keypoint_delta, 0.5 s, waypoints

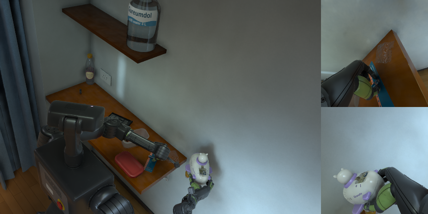R 349 1124 891, -3 12 99, 100 4 3, 73, tips 15 3 125, 21 92 126, 4 90 125, -12 85 121, -28 104 102. L 146 1256 1102, -35 92 17, -41 2 -91, 10, tips 14 -29 124, 15 -65 125, 6 -44 74, -10 -40 66, -21 -39 59. Base. Camera 1271, 9 62 78, 99 -14 0

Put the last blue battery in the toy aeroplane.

R500500500515499500486498499t505554487i499463495m500480497r500500500l500501499 L500502500501500505496500494t502496501i501507500m500500500r500500499l500500500 B500500500
